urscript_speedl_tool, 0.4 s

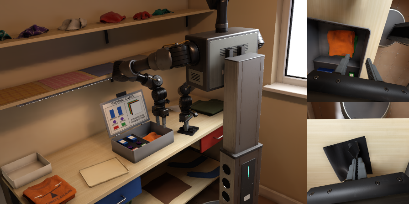R 168 941 1842, -1 100 -1, -56 -1 -83, 3. L -8 814 1675, 0 100 0, 64 0 -77, 46. Base. Camera 1746, -3 36 93, 100 7 0

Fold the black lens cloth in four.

speedl(in_tool([0.001, 0.025, 0.001, -0.23, 0.00, 0.00]), a=5) # right
rq_move(180) # right
speedl(in_tool([0.000, 0.000, 0.000, 0.00, 0.00, 0.00]), a=5) # left
rq_move(147) # left
set_base([0.000, 0.000, 0.000])
